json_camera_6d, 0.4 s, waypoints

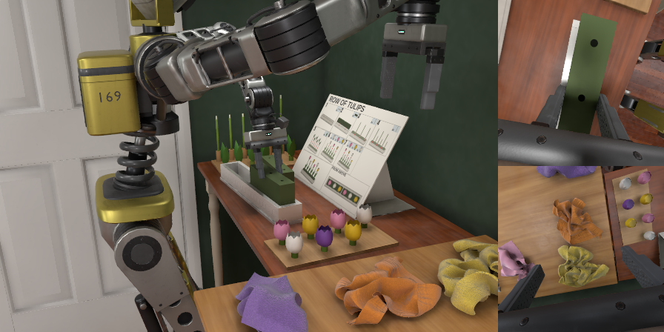R 271 -120 841, -4 96 28, -29 -28 91, 110. L 60 19 1353, 14 99 7, -92 16 -36, 44. Base. Camera 546, -4 -95 -31
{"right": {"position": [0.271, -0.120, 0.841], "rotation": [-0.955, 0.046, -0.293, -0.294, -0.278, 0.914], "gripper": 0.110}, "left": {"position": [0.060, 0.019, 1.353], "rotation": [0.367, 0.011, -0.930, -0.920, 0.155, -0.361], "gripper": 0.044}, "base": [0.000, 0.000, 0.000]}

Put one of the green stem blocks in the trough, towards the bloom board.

{"right": {"position": [0.271, -0.120, 0.841], "rotation": [-0.955, 0.046, -0.293, -0.294, -0.278, 0.914], "gripper": 0.110}, "left": {"position": [0.060, 0.021, 1.354], "rotation": [0.367, 0.011, -0.930, -0.919, 0.156, -0.361], "gripper": 0.034}, "base": [0.000, 0.000, 0.000]}
